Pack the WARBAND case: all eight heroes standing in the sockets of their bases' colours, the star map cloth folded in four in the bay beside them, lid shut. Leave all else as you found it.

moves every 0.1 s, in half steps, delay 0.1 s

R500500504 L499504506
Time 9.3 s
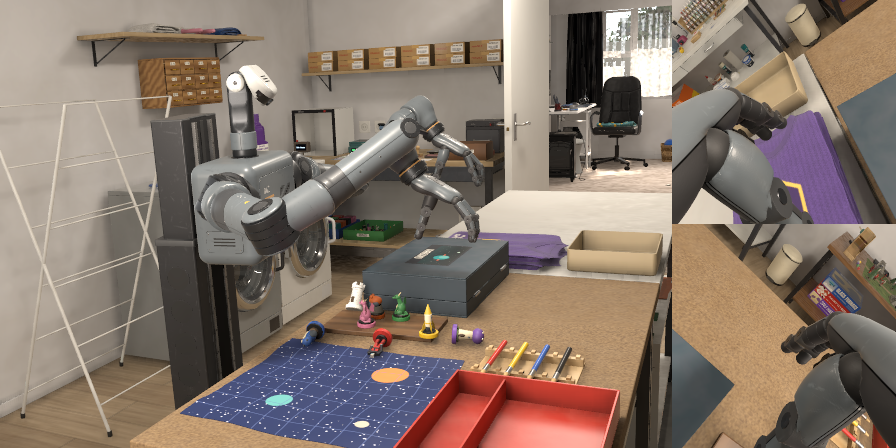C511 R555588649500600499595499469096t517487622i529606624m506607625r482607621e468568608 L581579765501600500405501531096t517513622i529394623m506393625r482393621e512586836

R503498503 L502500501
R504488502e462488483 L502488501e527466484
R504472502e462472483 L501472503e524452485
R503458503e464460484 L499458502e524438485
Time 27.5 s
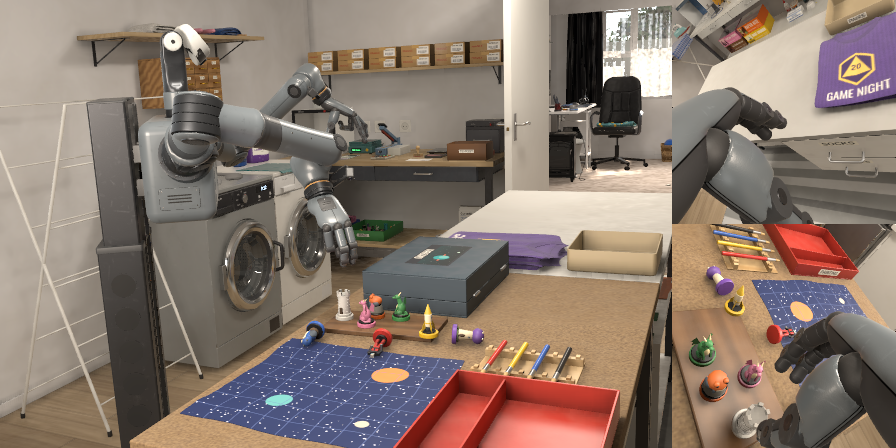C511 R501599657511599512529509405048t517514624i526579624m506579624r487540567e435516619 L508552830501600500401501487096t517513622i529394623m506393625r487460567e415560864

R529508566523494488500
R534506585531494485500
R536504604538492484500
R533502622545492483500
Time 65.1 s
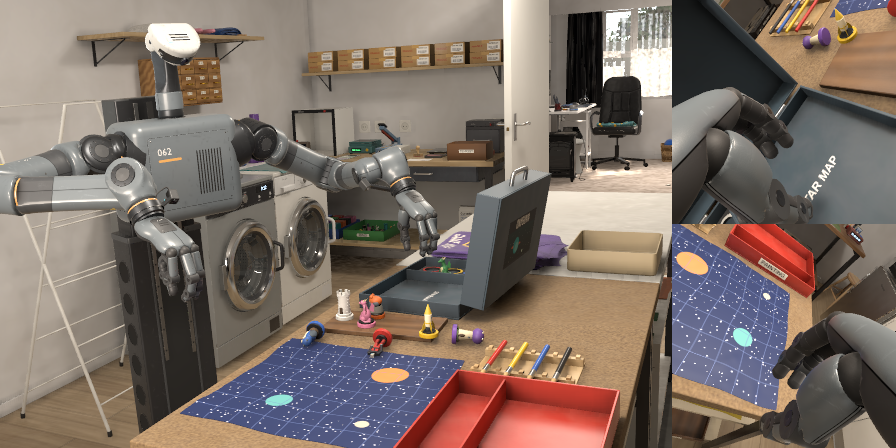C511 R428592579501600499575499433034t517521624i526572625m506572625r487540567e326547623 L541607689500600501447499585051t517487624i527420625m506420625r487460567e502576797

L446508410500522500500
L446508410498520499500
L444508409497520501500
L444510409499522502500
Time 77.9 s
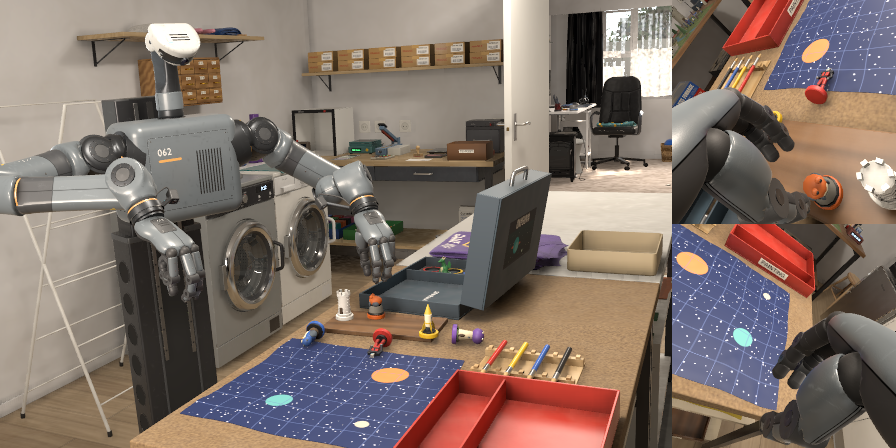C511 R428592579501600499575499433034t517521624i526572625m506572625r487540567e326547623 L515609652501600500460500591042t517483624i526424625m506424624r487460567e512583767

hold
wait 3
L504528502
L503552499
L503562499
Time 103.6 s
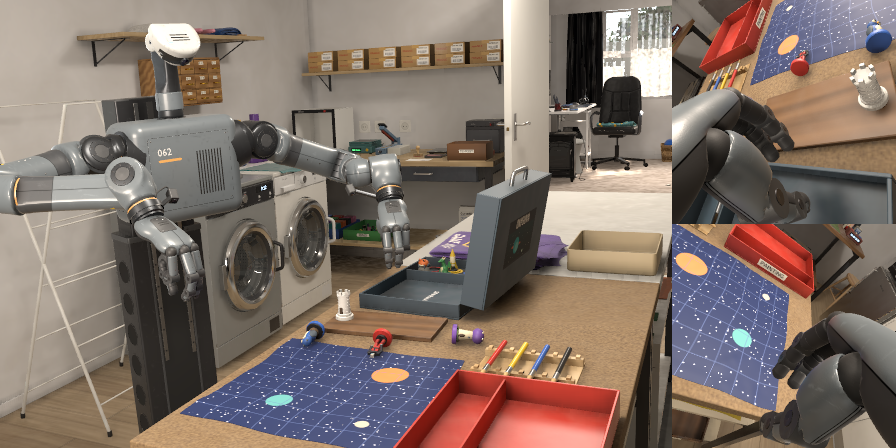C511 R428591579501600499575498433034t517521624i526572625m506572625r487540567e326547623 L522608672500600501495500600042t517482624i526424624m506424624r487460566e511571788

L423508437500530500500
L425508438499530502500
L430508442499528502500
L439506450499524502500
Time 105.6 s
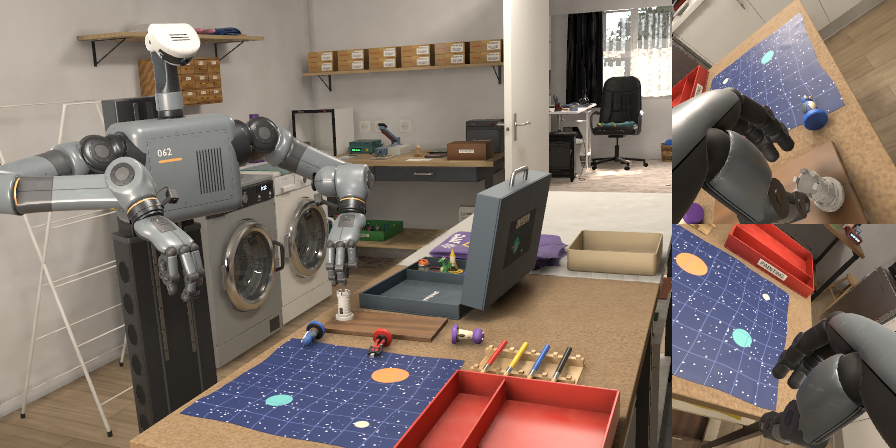C511 R428591579501600499575498433034t517521624i526572625m506572625r487540567e326547623 L497613653500600500527500596042t517482624i526424624m506424624r487460566e515579768

L501562503t500497500i500502500m500502500
L503552503t500495500i500504500m500505500
L504540502i500504500
L503524503t500499500i500500501m500500501
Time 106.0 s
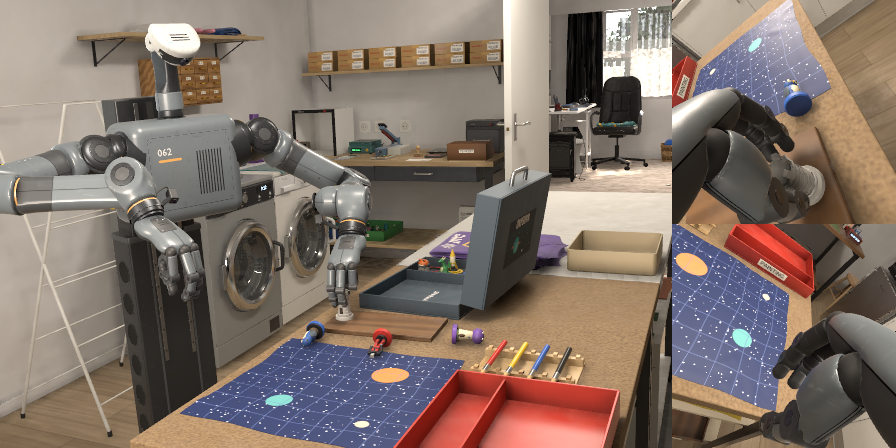C511 R428591579501600499575498433034t517521624i526572625m506572625r487540567e326547623 L497624653500600500527500596036t517479624i526427624m506427624r487460566e512583769

Lt500495499i500502500m500501500r500500499
Lt500499500m500502500r500500501
Lt500498499r500501500
L504504502t500495499i500504499m500504499r500500498
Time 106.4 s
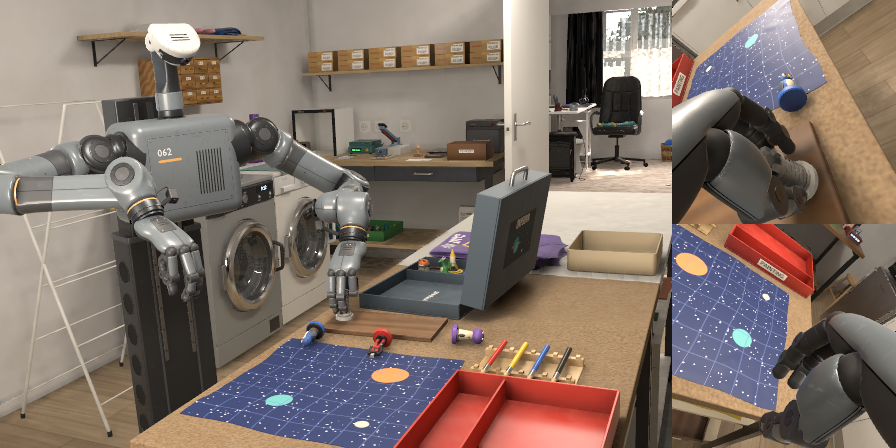C511 R428591579501600499575498433034t517521624i526572625m506572625r487540567e326547623 L497626653500600500527500596031t517476623i526429625m506429625r487460567e512583769

Lt500497500i500504500m500504500r500499500
Lt500498501i500504500m500505500r500500501
Lt500504501i500503501m500499501
Li500504500m500498500
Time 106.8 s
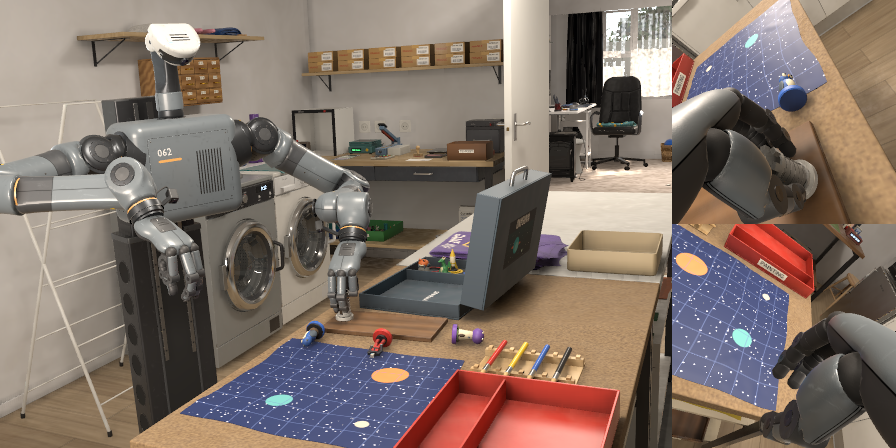C511 R428591579501600499575498433034t517521624i526572625m506572625r487540567e326547623 L497626653500600500527500596026t517475624i525433624m506432625r487460567e512583769

Lt500502500i500505500
Li499506500
hold
Lt500494499i500501499m500502499r500500499
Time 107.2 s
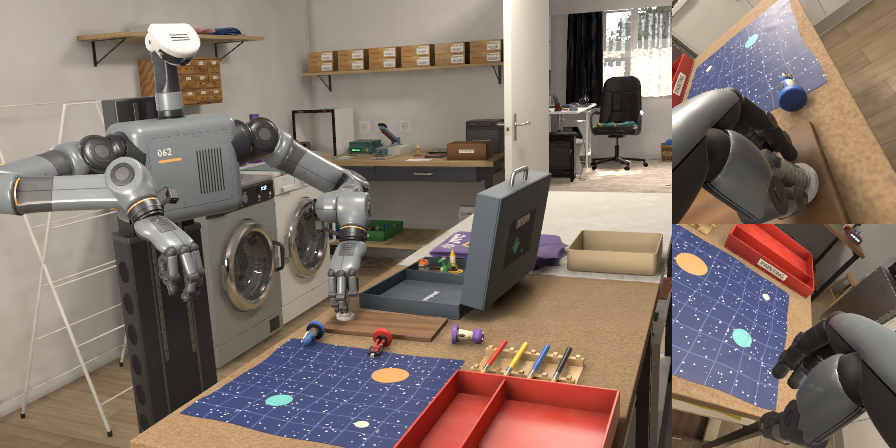C511 R428591579501600499575498433034t517521624i526572625m506572625r487540567e326547623 L497626653500600500527500596028t517478624i525438625m506430625r487460567e512583769

L504500502t501492499m500503499r500500497
L504484502500496500500
L504460502500494500500i500503499m500502500r500500497
L505434504499490502500i500505499m500502500r500500497
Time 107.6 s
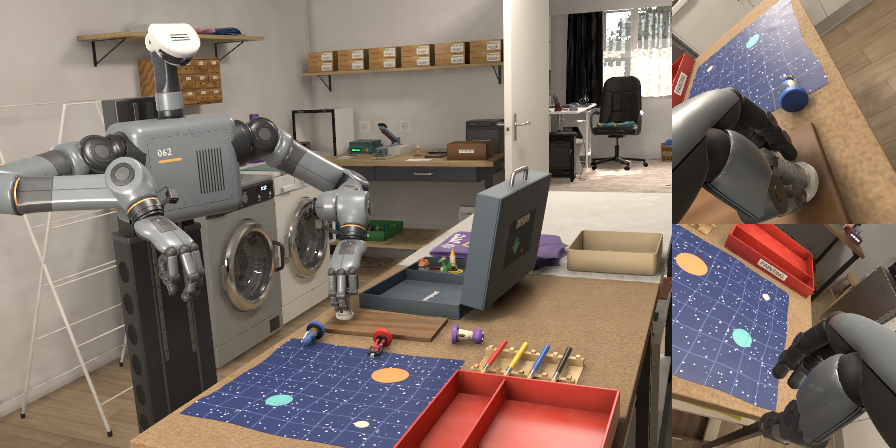C511 R428591579501600499575498433034t517521624i526572625m506572625r487540567e326547623 L497621653501600500524500597025t517475623i525435625m506432624r487460564e513582769

L511420509499488502500t500495499i499506499m500503500r500500497
L537428525500484500500t500494499m500503499r500500497
L563450541502482501500t501493499i499506499m500503499r500500497
L579476553501484503500t501491498m500503499
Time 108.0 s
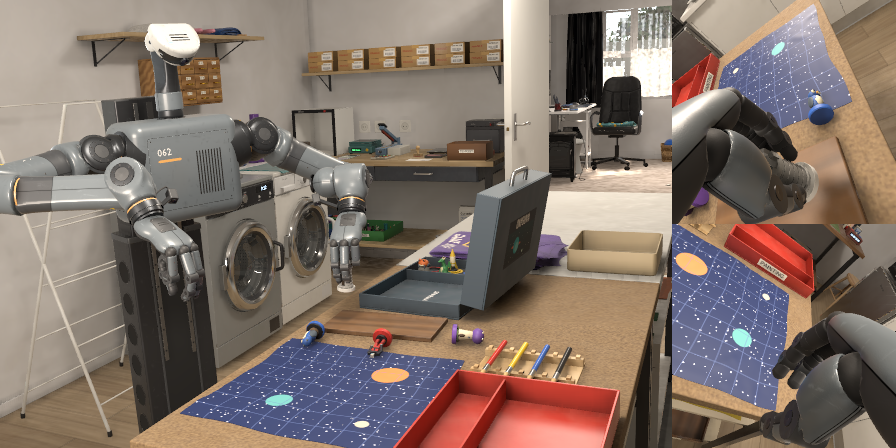C511 R428591578501600499575498433034t517521624i526572625m506572625r487540567e326547623 L502607656501600500514500599024t516475624i525437625m506433624r487460561e515575774

L588494557499486502500t501492498r500499498
L592504559500486500500r500499498
L590506558502486501500
L588504557502486501500r500499499
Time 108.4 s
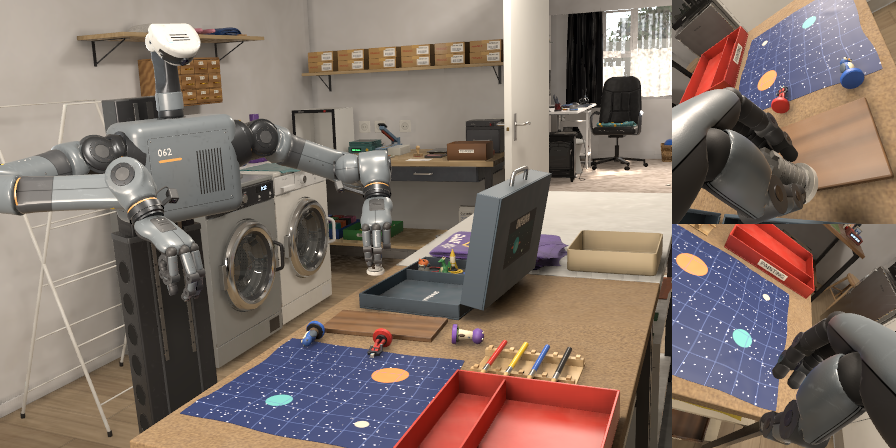C511 R428591579501600499575498433034t517521624i526572625m506572625r487540567e326547623 L521605668500600500503500600024t516475623i525437625m506433624r487459558e513570785

L588502557500486500500
L588502557500488500500
L588502557502488501500
L588502557502486501500
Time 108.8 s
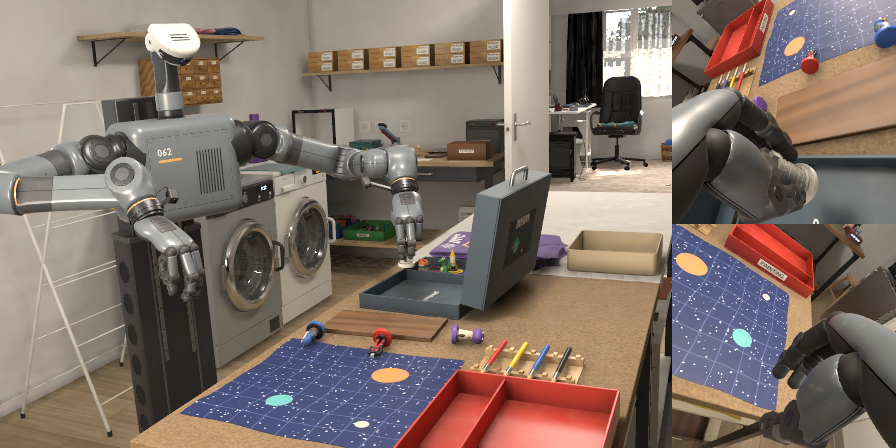C511 R428591579501600499575498433034t517521624i526572625m506572625r487540567e326547623 L540605681500600499492501600024t516475623i525437625m506433624r487458557e510566792

L591502556500486500500
L591502556501486498500
L591502556501486498500
L590502558500486500500
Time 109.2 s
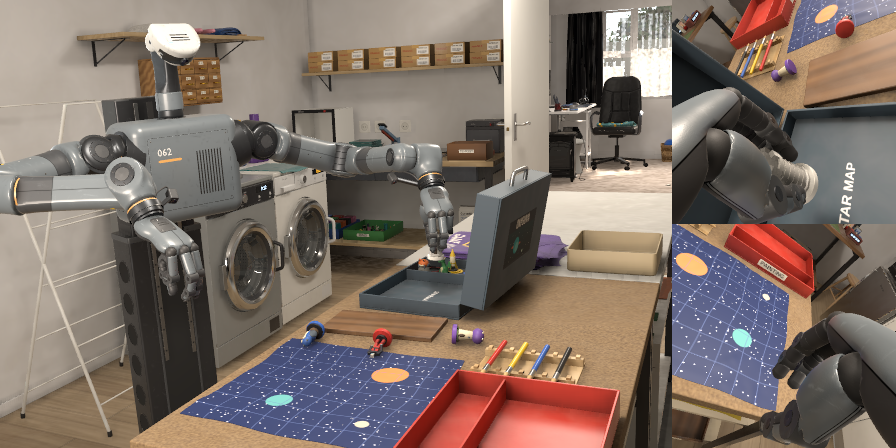C511 R428591579501600499575498433034t517521624i526572625m506572625r487540567e326547623 L559605693500600500481500598024t516475623i525437625m506433624r487458557e510565794

L591502556502486501500t502492499r500499499
L593500557503486499500t502491499i499506498m500503499
L591502556501486498500t502492499
L583514550500486500500t502491498
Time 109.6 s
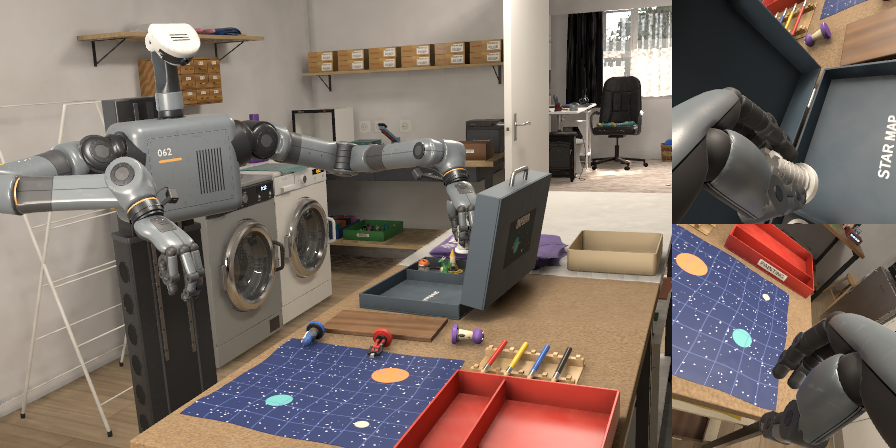C511 R428591579501600499575498433034t517521624i526572625m506572625r487540567e326547623 L580605708500600500470500595023t517475624i525437625m506434624r486457557e511565792

L571530541500488500500t502490498i499507498m500503499
L548550526t501489498
L524562511m500504499
L509556504
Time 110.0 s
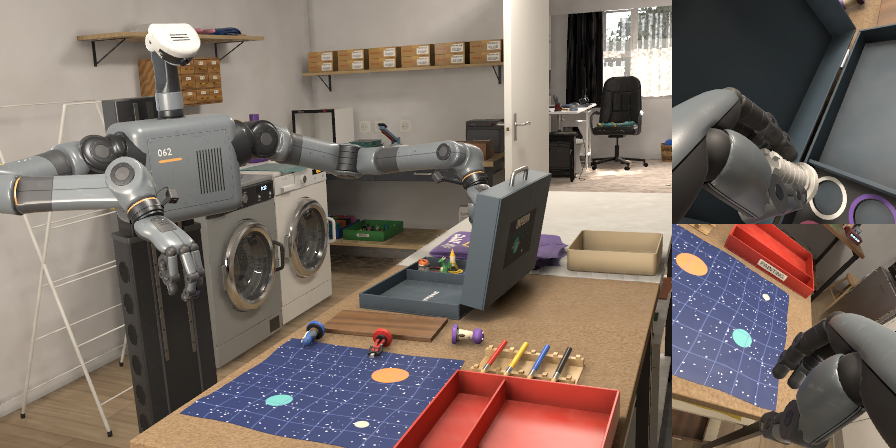C511 R428591579501600499575498433034t517521624i526572625m506572625r487540567e326547623 L589613713500600500465500594023t517475624i525437625m506434624r486457557e513568787

L508538501
L508522501t501493498i500505498m500502499
hold
hold
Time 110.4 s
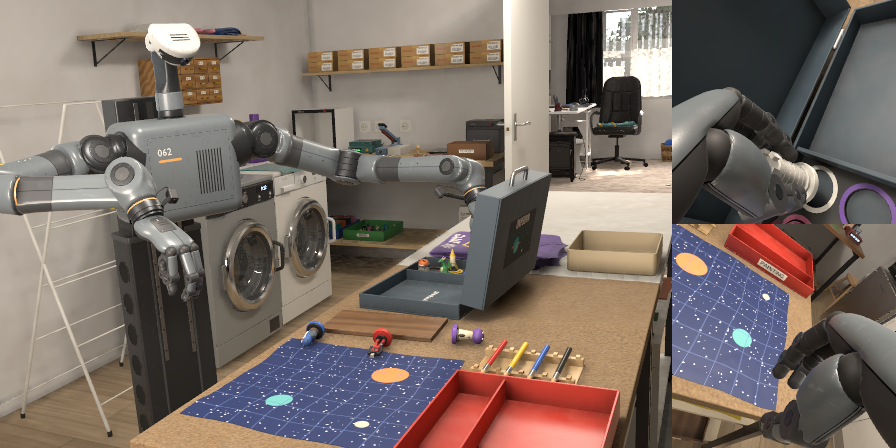C511 R428591579501600499575498433034t517521624i526572625m506572625r487540567e326547623 L589619713500600500465500594024t517475624i525437624m506434624r486457557e512570786

hold
hold
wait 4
L505516504
L500530504
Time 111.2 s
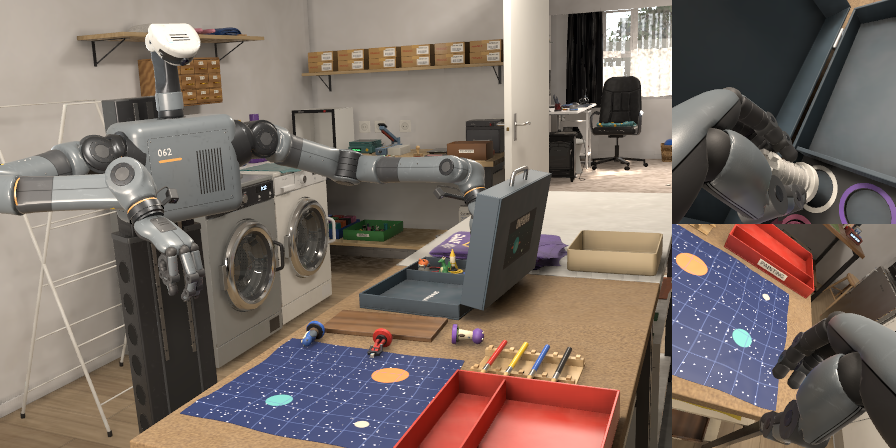C511 R428591579501600499575498433034t517521624i526572625m506572625r487540567e326547623 L589619713500600500465500594024t517475623i525437624m506434624r486457557e512570787

L501532503
L506528501
L512524499
L514520498
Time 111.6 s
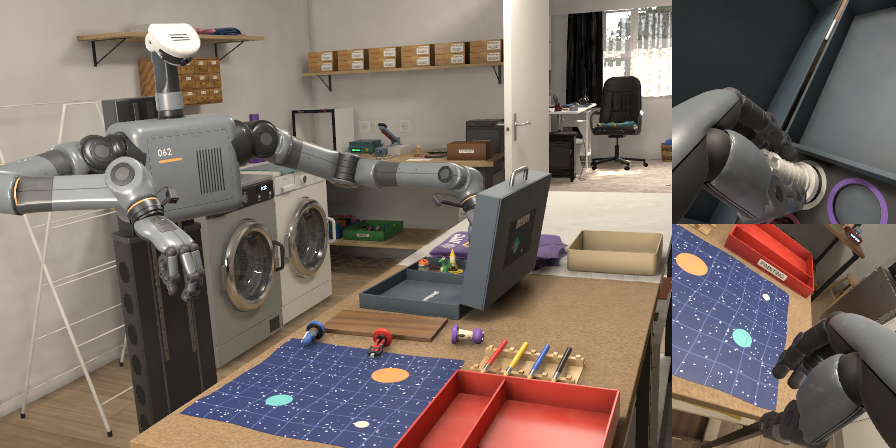C511 R428591579501600499575498433034t517521624i526572625m506572625r487540567e326547623 L588625713500600500465500594024t517475623i525437624m506434624r486457557e511573786

L514516498
L511512500
L510508502
hold
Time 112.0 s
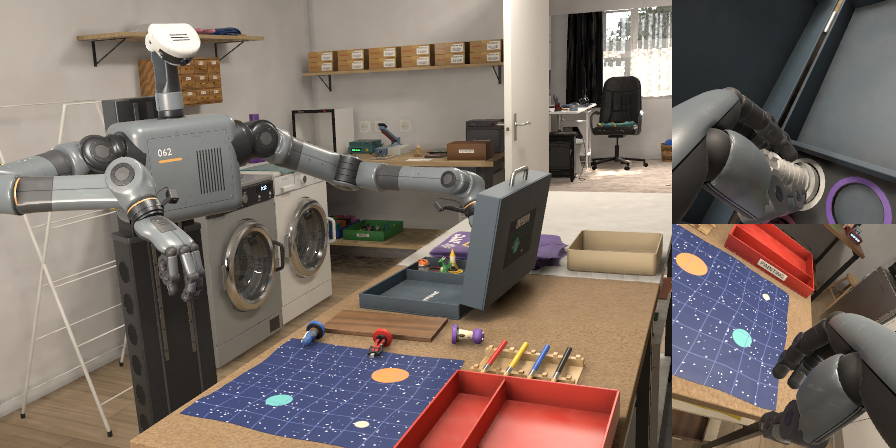C511 R428591579501600499575498433034t517521624i526572625m506572625r487540567e326547623 L589628713500600500465500594024t517475623i525437624m506434624r486457557e512573784

L507504503500498500500
hold
hold
L508506501t501494499i500504499
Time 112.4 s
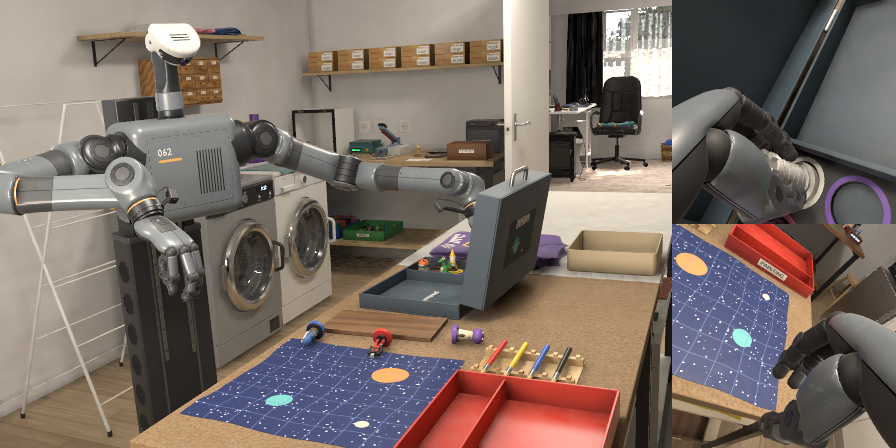C511 R428591579501600499575498433034t517521624i526572625m506572625r487540567e326547623 L589628713500600500464500593024t517475623i525437624m506434624r486457557e511573785

L508510501t500498500i500501500m500501500
L507508503t500501500i500499500m500499500
L506506505t500501500i500499500m500498500
L507504508t500502500i500498500m500498500
